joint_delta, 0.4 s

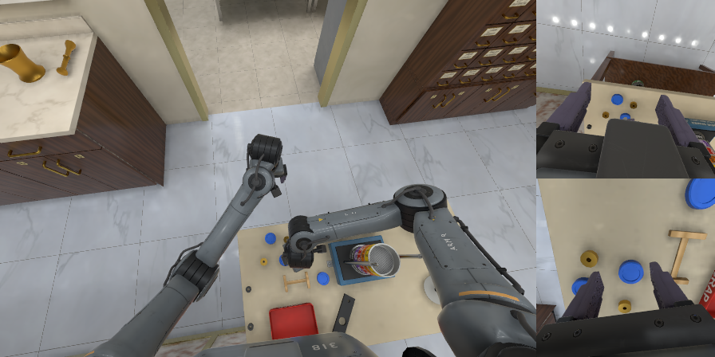R joints 52 26 -109 111 -67 -44 64, 212 -97 77, 0 -1 -100, -95 -30 0, 66. L joints 23 -8 -40 91 21 -115 20, 462 -27 261, 0 0 -100, 0 -100 0, 94. Torso joints 545. Base. Camera 216 -6 912, 36 -4 -93, -11 -99 0

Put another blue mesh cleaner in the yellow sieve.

R448458501428544474455500 L500500500500500501500500 B500500500
